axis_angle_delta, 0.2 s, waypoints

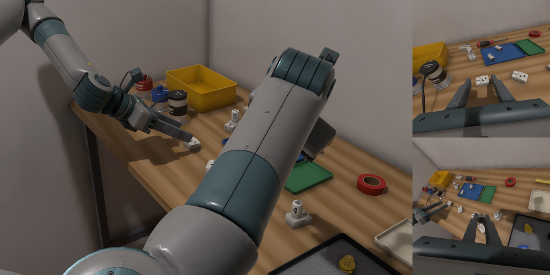R 667 272 999, 4 66 -75, 74 -52 -42, 20. L 441 587 855, 69 44 -57, 53 -85 0, 60. Camera 584 -402 1392, -7 87 -49, 100 8 1

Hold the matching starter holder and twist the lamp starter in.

right gripper: 0.0
left position: 0.7 0.2 -1.3
